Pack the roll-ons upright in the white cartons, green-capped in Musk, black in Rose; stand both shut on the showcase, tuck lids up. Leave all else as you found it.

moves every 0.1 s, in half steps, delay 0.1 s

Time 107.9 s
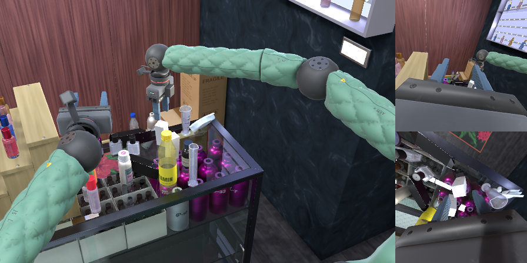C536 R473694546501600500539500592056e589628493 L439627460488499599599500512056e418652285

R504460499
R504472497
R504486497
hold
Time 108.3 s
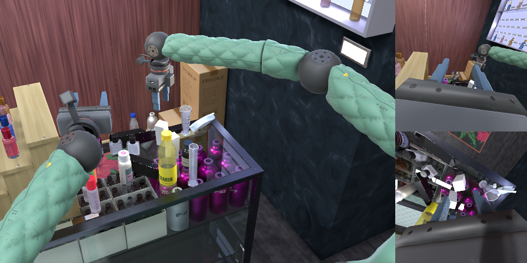C536 R473687546501600500539500592056e589624492 L439628460488499599599500512056e418652285

hold
R504496497
hold
hold
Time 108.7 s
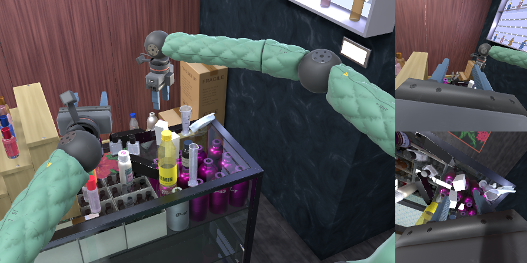C536 R473687546501600500539500592056e589624492 L439628460488499599599500512056e418652285

hold
hold
hold
hold
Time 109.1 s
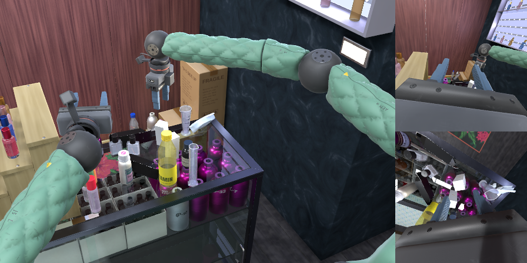C536 R473687546501600500539500592056e589624492 L439628460488499599599500512056e418652285

done
